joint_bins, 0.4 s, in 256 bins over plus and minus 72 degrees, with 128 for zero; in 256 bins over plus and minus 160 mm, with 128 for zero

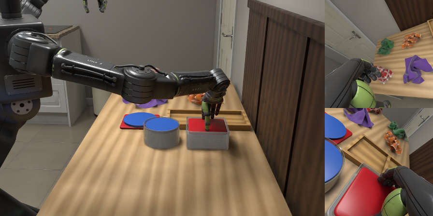R joints 72 39 -76 50 112 -61 -60, 610 -258 83, -1 3 -100, 49 87 2, 81, tips 15 -4 124, 21 93 125, 4 90 124, -12 94 121, -27 95 107. L joints 117 75 -69 107 91 -102 32, 393 373 446, 0 0 -100, -100 0 0, 55, tips 15 -12 124, 21 -82 126, 4 -82 125, -12 -83 122, -27 -84 109. Torso joints 430. Base. Camera -47 -1216 591, 41 83 -37, 90 -44 0

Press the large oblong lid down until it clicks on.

132 132 128 136 126 125 135 198 128 131 129 128 128 128 128 130 129 128 128 128 128 128 128 128 129 128 128 128 128 128 146 128 128 128 128 128 128 128 128 128 128 128 128 128 128 128 128 128 128 128
